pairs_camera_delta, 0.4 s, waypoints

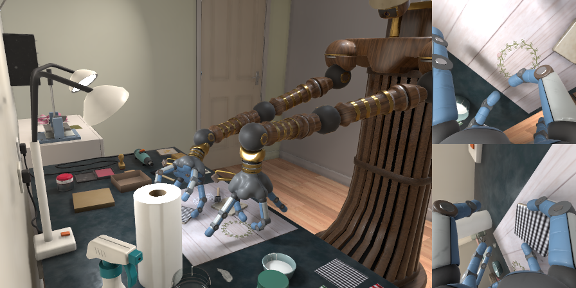R -138 196 1095, -32 76 -56, 80 54 27, 137, tips 0 -78 179, 78 0 179, 0 79 179, -78 0 179. L 102 250 1004, -1 96 28, -52 -25 82, 33, tips 0 26 163, 144 0 159, 0 -26 163, -145 0 159. Camera 568, 2 -96 -28

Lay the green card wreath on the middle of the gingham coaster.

R: position x=+0 y=+1 z=+0 rotation rx=-0.1 ry=+0.0 rz=-0.1 grip=-15 index index_x=-3 index_y=+5 index_z=+0 middle middle_x=+4 middle_y=-5 middle_z=+0 ring ring_x=-1 ring_y=+0 ring_z=+0 | L: position x=-10 y=+41 z=+19 rotation rx=-0.1 ry=+0.0 rz=+0.2 grip=+1 thumb thumb_x=+0 thumb_y=+0 thumb_z=+0 index index_x=+1 index_y=+0 index_z=-1 middle middle_x=+0 middle_y=-1 middle_z=+1 ring ring_x=-2 ring_y=+0 ring_z=-2
